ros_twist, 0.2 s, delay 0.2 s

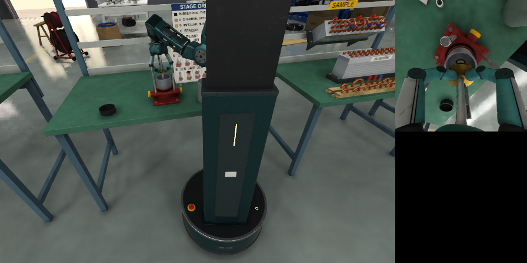R 307 340 943, 1 -3 -100, -96 -27 0, 18, tips 0 -18 136, 15 9 136, -14 8 136. Base. Camera -720 102 1328, 79 5 -62, 3 -100 -3

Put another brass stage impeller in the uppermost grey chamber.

twist: {linear: {x: 0.000, y: 0.000, z: 0.000}, angular: {x: 0.00, y: 0.00, z: 0.00}}
gripper: {position: 0.018}
thumb: {thumb_x: 0.000, thumb_y: -0.026, thumb_z: 0.003}
index: {index_x: 0.000, index_y: 0.000, index_z: 0.000}
middle: {middle_x: 0.000, middle_y: 0.000, middle_z: 0.000}
cmd_vel: {linear: {x: 0.000, y: 0.000}, angular: {z: 0.00}}
